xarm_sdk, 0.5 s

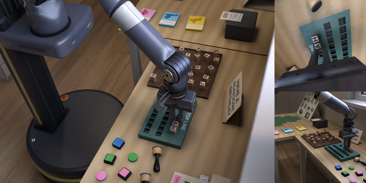R 643 -202 40, 1 1 -100, -100 1 -1, 17. Base. Camera 850 -839 869, -33 62 -72, 92 37 -10
arm.set_servo_cartesian([643.0, -202.0, 40.0, -179.4, 0.4, -90.8])
arm.set_gripper_position(130)
base.move(0.0, 0.0, 0.0)

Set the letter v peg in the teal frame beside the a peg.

arm.set_servo_cartesian([643.0, -201.9, 37.3, -179.4, 0.4, -90.8])
arm.set_gripper_position(215)
base.move(-0.1, 0.0, 0.0)
